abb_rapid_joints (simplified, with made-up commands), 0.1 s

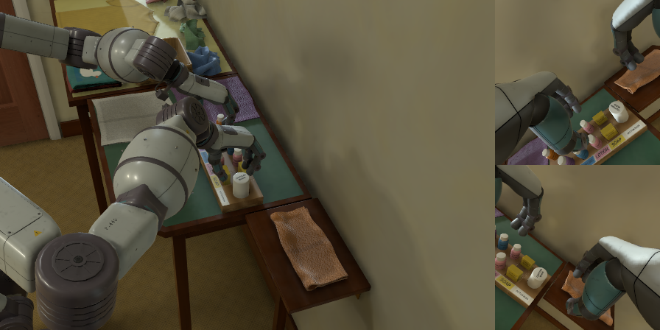R joints 97 60 -85 120 43 -64 62, 702 -203 209, 9 0 -100, 99 14 9, 44, tips 22 26 153, 30 90 155, 6 90 154. L joints 72 26 -57 115 24 -92 55, 702 -23 206, 10 -1 -100, -99 14 -10, 44, tips 21 -26 153, 30 -90 155, 6 -90 154. Torso joints 490. Base. Camera 379 -1128 1134, 26 68 -68, 94 -33 3
T_ROB_R: MoveAbsJ [97.3,59.6,-85.5,119.9,42.8,-63.5,61.8], v10, fine, tool0;
T_ROB_R: g_MoveTo 43.9;
T_ROB_R: Set_thumb [21.8,25.7,153.2];
T_ROB_R: Set_index [29.9,89.8,154.7];
T_ROB_R: Set_middle [5.9,90.1,154.5];
T_ROB_L: MoveAbsJ [72.5,26.1,-56.8,114.6,23.7,-92.0,54.7], v10, fine, tool0;
T_ROB_L: g_MoveTo 44.0;
T_ROB_L: Set_thumb [21.2,-26.0,153.3];
T_ROB_L: Set_index [29.8,-90.3,154.5];
T_ROB_L: Set_middle [5.7,-90.3,154.4];
Set_torso [489.5];
Set_base [0.0,0.0,0.0];

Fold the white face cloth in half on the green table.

T_ROB_R: MoveAbsJ [97.2,54.4,-85.7,122.1,40.9,-69.0,66.9], v400, fine, tool0;
T_ROB_R: g_MoveTo 43.6;
T_ROB_R: Set_thumb [22.0,25.9,153.2];
T_ROB_R: Set_index [30.0,89.7,154.7];
T_ROB_L: MoveAbsJ [70.2,32.8,-54.2,119.3,27.2,-91.0,53.6], v400, fine, tool0;
T_ROB_L: Set_thumb [21.4,-26.1,153.3];
T_ROB_L: Set_middle [5.6,-90.3,154.5];
Set_base [-0.2,0.0,0.0];
